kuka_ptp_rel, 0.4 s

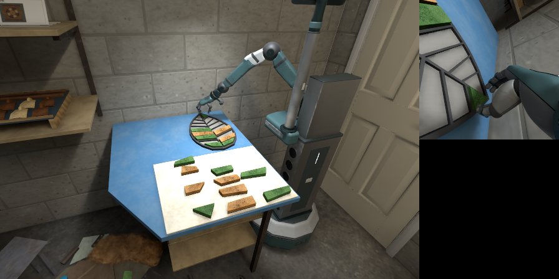R joints -52 38 101 -1 -27, 450 493 56, 30 -6 -95, 29 96 3, 44, tips 15 17 124, 21 76 125, 4 76 126. Torso joints 567. Base. Camera -863 916 711, 79 -28 -54, -32 -95 2

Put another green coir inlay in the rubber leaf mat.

PTP_REL {A1 -0.02, A2 -0.53, A3 0.11, A4 0.41, A5 0.01}
GRIP(43.3)
